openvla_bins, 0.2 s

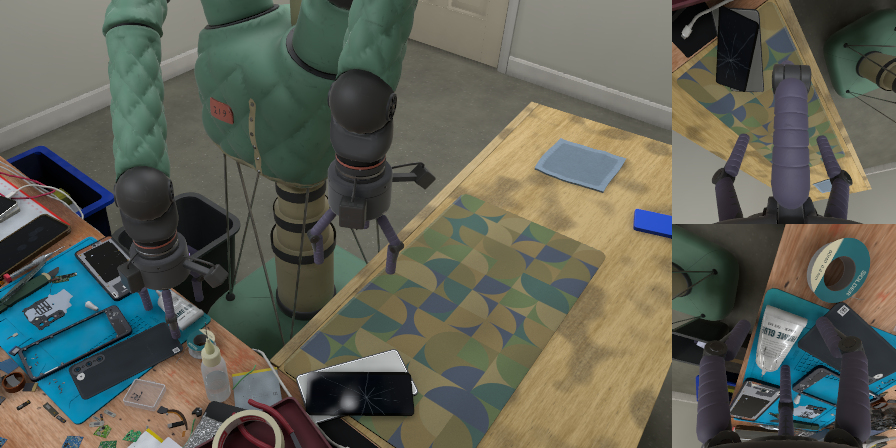R -264 143 1033, 1 76 65, 24 63 -74, 82. L 31 41 899, 0 76 65, -75 -43 51, 102. Camera 790, 0 -76 -64

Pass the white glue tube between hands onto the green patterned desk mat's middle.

128 128 128 129 128 128 132 128 128 128 128 128 128 255
